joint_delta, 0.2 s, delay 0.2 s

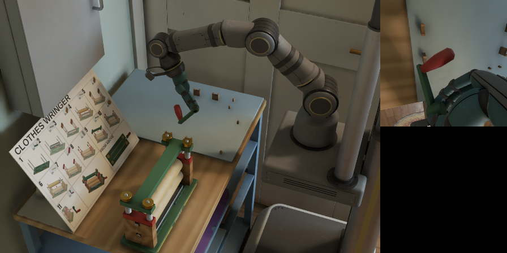R joints -12 39 -5 71 11 103 62, 425 119 168, -72 53 -44, 4 -61 -79, 16, tips 13 25 104, 19 53 105, 3 53 106. Torso joints 428. Base. Camera -83 1377 1249, 29 -70 -65, -93 -37 -1

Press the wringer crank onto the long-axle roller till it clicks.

R555501539594756503614485t501523491i498486495m500488495 B500500500
